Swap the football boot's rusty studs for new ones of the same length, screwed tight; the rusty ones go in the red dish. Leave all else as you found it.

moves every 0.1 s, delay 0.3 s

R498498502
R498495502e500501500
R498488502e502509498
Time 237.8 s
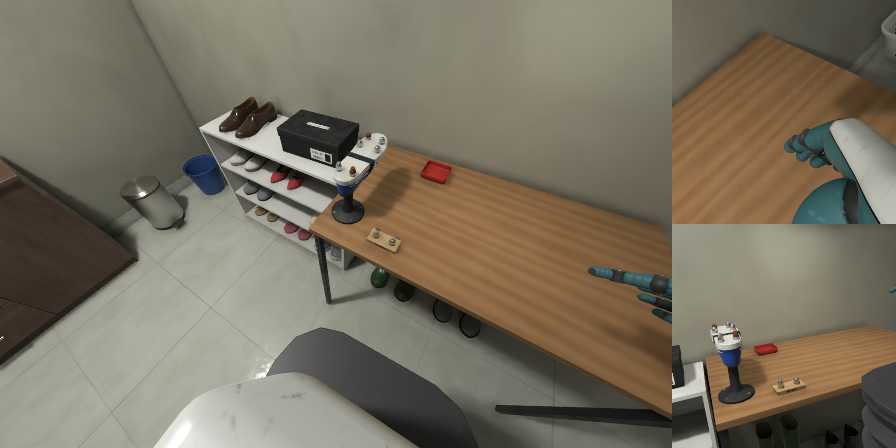C552 R609586290480567572595530498096t515488623i521606624m504606625r487607622l472604602e613539180 E528549

R498479502e503515498
R498472502e502512500
R498471502e501508502
R498472502e500502503
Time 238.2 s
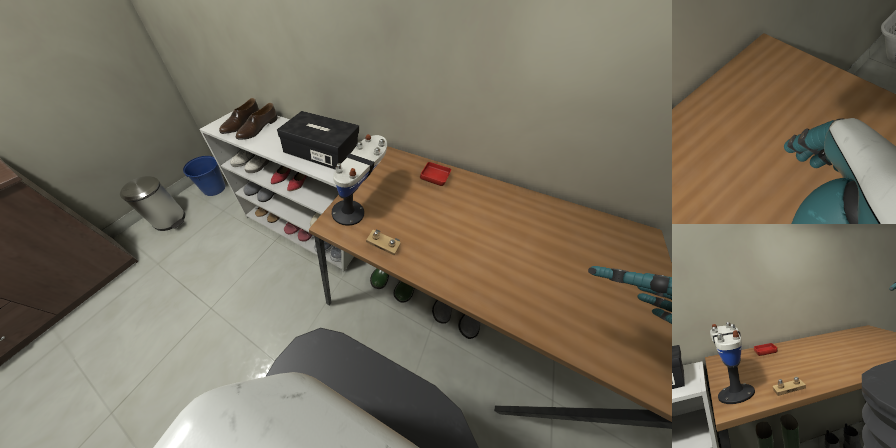C551 R610586291480567572595530498096t515488623i521606624m504606625r487607622l472604602e614546181 E528549

R498477503e500497502
R499484503e499491501
R499492503e499491499
Re499494499
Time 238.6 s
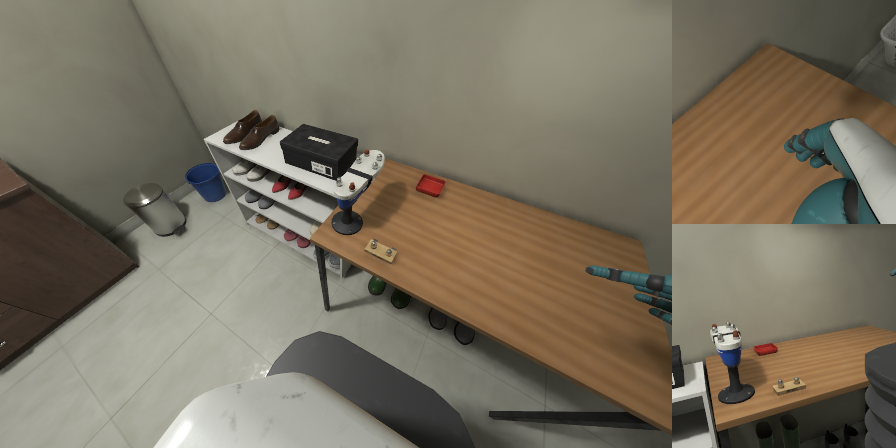C550 R611585293480567572595530499096t515488623i521606624m504606625r487607622l472604602e615558184 E528549

R498500502
hold
hold
hold
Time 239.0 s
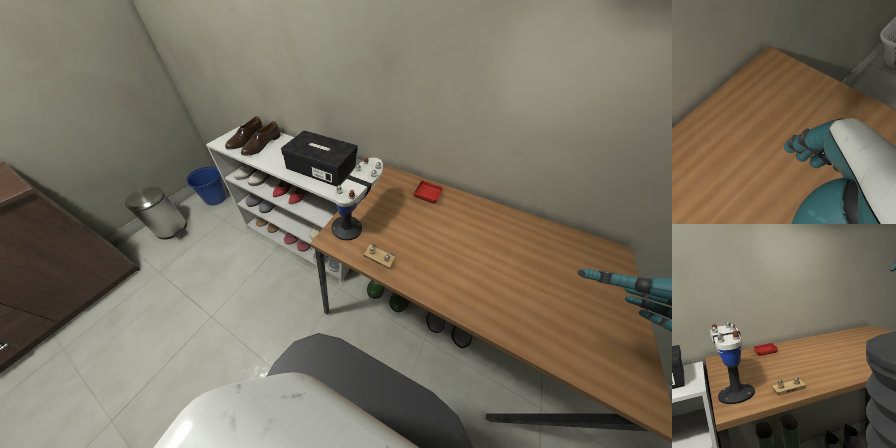C550 R611588294480567572595530498096t515488623i521606624m504606625r487607622l472604602e616561185 E528549

B500500503
B501499509
B502498518
B503497527
B504497536
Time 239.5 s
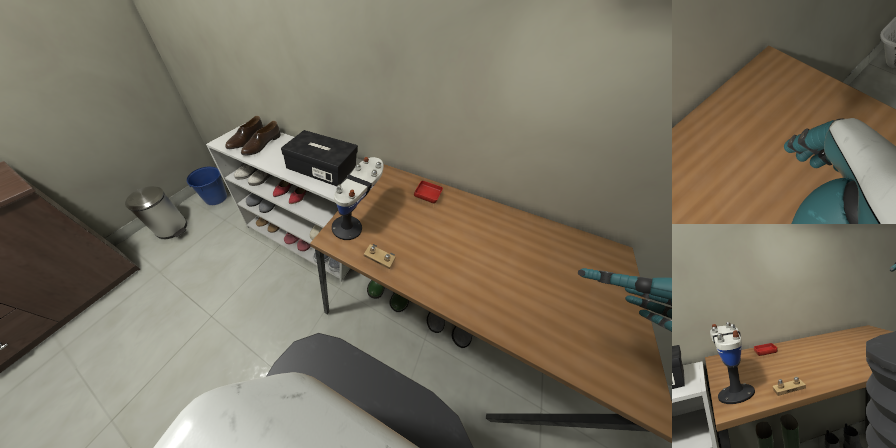C550 R611587294480567572595530498096t515488623i521606624m504606625r487607622l472604602e616561185 E528549

B505496545
B506495553
B506495559
B507495565
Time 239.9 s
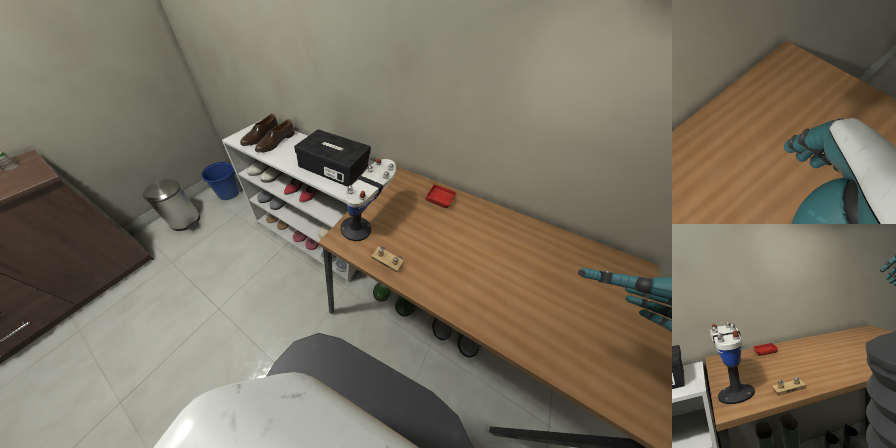C550 R611587294480567572595530498096t515488623i521606624m504606625r487607622l472604602e617561188 E528549

B508494570
B508493576
B508493577
B509493581
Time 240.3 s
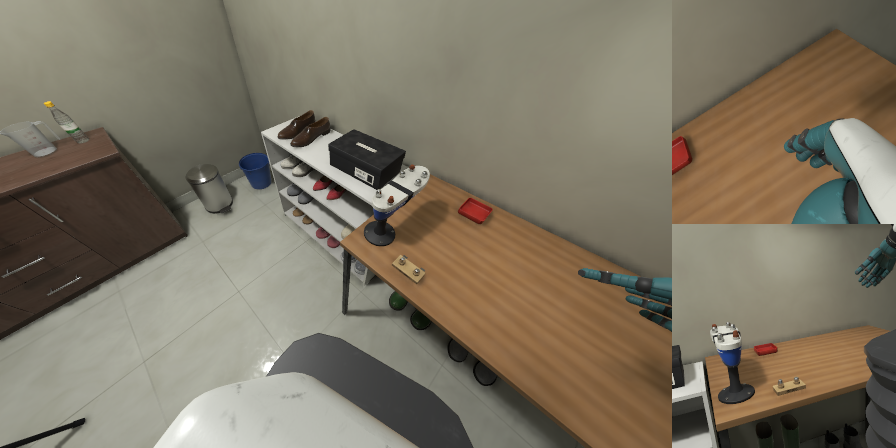C550 R611587294480567572595530498096t515488623i521606624m504606625r487607622l472604602e618561189 E528549

B509493581
B509493581
B509493580
B509493576
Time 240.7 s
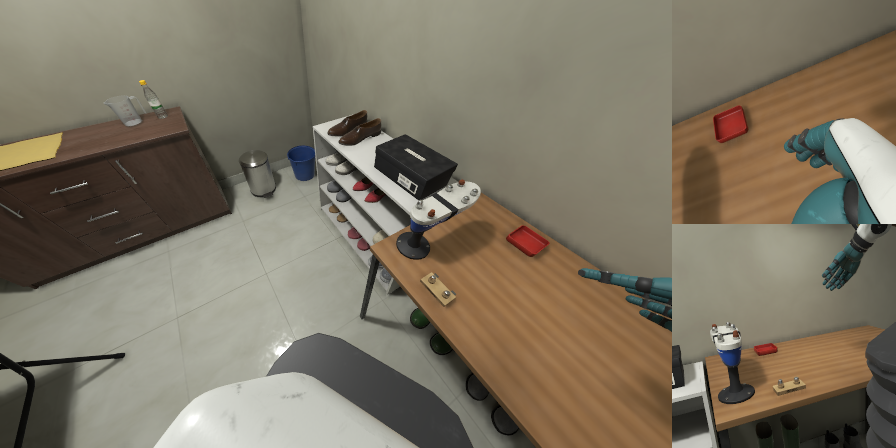C550 R611587294480567572595530498096t515488623i521606624m504606625r487607622l472604602e615561186 E528549

B508493575
B507494570
B507495564
B506495557
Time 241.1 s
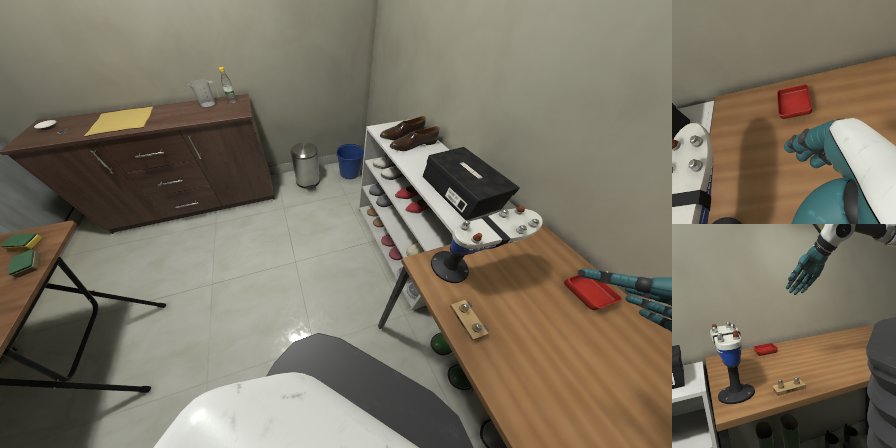C550 R611587294480567572595530498096t515488623i521606624m504606625r487607622l472604602e617561189 E528549

B505495551
B505496542
B504497535
B503498526
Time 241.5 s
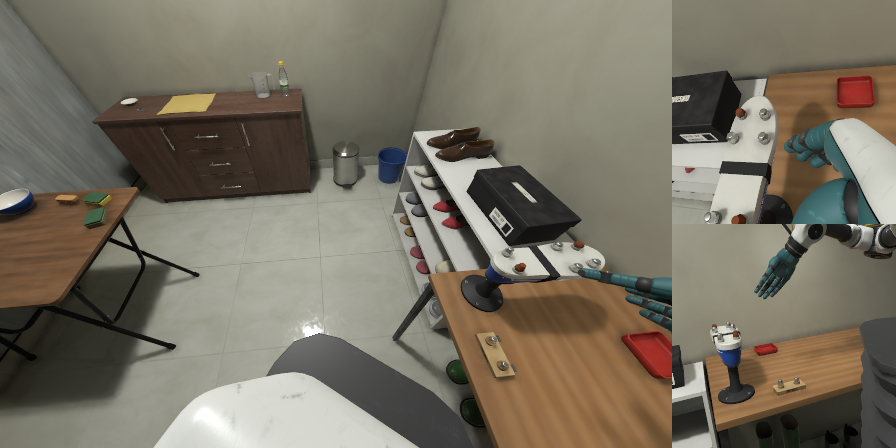C550 R611587294480567572595530498096t515488623i521606624m504606625r487607622l472604602e616561187 E528549

B502498517
B501499508
hold
hold
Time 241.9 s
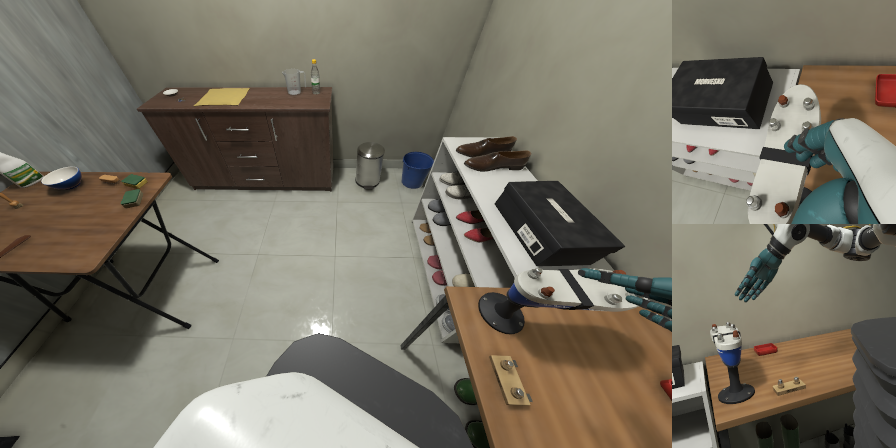C550 R611588294480567572595530498096t515488623i521606624m504606625r487607622l472604602e616561186 E528549

hold
hold
hold
E496500
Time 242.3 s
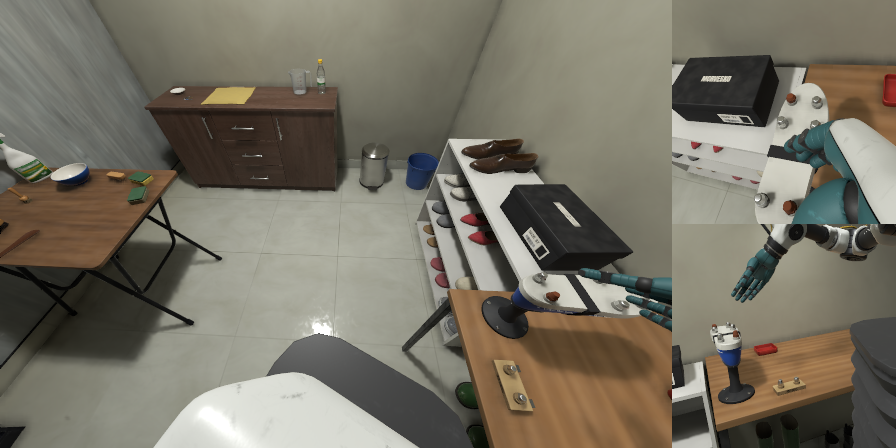C550 R611587294480567572595530498096t515488623i521606624m504606625r487607622l472604602e616561185 E528549

E478499
E450497
E417495
E387494
E365493
